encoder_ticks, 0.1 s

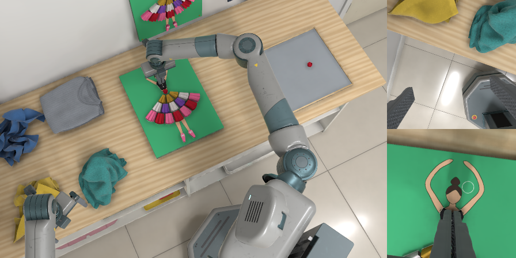R joints 94 39 -106 75 -86 77 65, 725 -329 847, 4 -2 -100, -49 -87 0, 3. L joints 123 52 -103 102 -68 98 -130, 561 324 1104, 0 0 -100, 0 -100 0, 128. Torso joints 640. Base. Camera 118 228 2479, 21 -27 -94, -81 -59 -1
3122,2496,844,2906,1072,2923,2787,3,3444,2638,871,3213,1275,3163,566,128,640,0,0,2048

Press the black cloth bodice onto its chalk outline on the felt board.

3116,2494,843,2904,1069,2918,2786,6,3444,2638,871,3212,1275,3163,566,128,640,0,0,2048
